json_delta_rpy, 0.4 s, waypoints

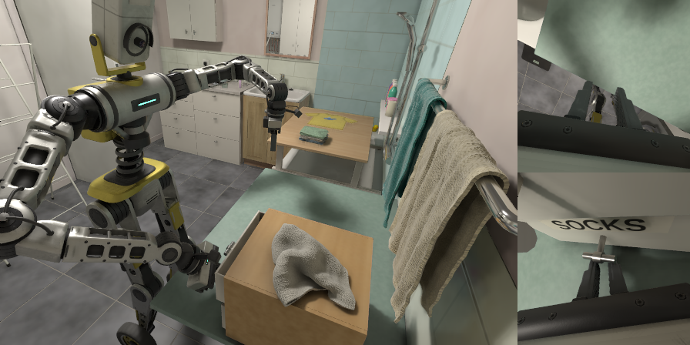R 502 -201 851, 56 42 -71, 37 -90 -24, 14. L 438 288 1040, 0 0 -100, 29 -96 0, 34. Base. Camera 735 -628 1466, -31 81 -50, 92 38 4

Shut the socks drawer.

{"right": {"position": {"x": 10.6, "y": -0.4, "z": 2.0}, "rotation": {"roll": 0.0, "pitch": -0.3, "yaw": -0.1}}, "left": {"position": {"x": 0.3, "y": 0.0, "z": -0.2}}}
